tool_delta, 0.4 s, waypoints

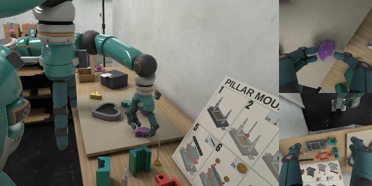R -135 207 359, 0 100 0, -24 0 97, 126, tips 0 -75 146, 12 74 147, -12 74 147. L 27 400 622, 0 100 0, 66 0 -75, 39, tips 0 29 130, 12 -27 130, -12 -27 130. Base. Camera 437, 2 38 92, 100 -5 0

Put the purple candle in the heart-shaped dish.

L500500507500500500501t500500500i500499500m500499500
